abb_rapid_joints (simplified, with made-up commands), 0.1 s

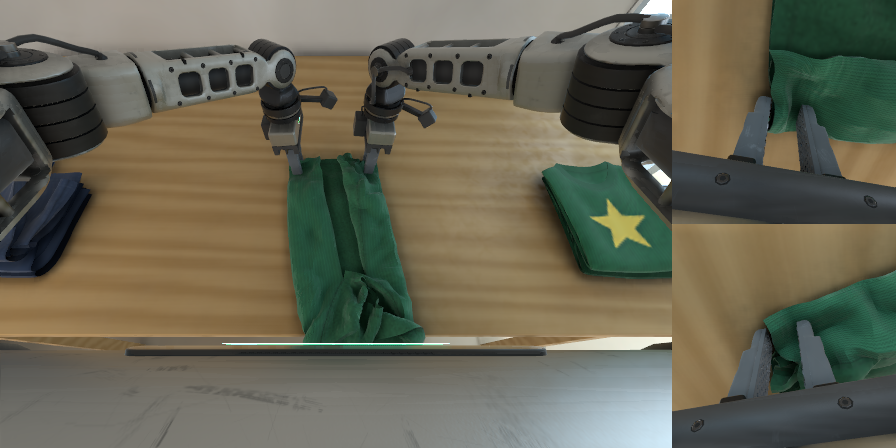R joints 78 12 -107 55 -80 69 -48, 515 -71 15, -12 9 -99, -99 0 12, 24. L joints 74 15 -97 58 91 -73 -48, 512 83 16, -12 -9 -99, -99 1 12, 24. Torso joints 447. Base. Head 0 62. Camera 104 0 501, 47 0 -88, 0 -100 0
T_ROB_R: MoveAbsJ [77.8,11.8,-106.9,55.3,-80.1,68.6,-47.7], v10, fine, tool0;
T_ROB_R: g_MoveTo 23.9;
T_ROB_L: MoveAbsJ [73.5,15.1,-97.5,57.9,91.0,-73.2,-47.7], v10, fine, tool0;
T_ROB_L: g_MoveTo 24.1;
Set_torso [446.9];
Set_base [0.0,0.0,0.0];
Set_head [0.0,61.9];

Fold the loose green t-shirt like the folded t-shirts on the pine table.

T_ROB_R: MoveAbsJ [77.5,11.5,-106.6,54.5,-79.1,70.0,-48.4], v40, fine, tool0;
T_ROB_R: g_MoveTo 18.0;
T_ROB_L: MoveAbsJ [73.3,14.6,-97.1,56.7,91.9,-74.5,-48.5], v50, fine, tool0;
T_ROB_L: g_MoveTo 18.1;
Set_base [-0.2,0.0,0.0];
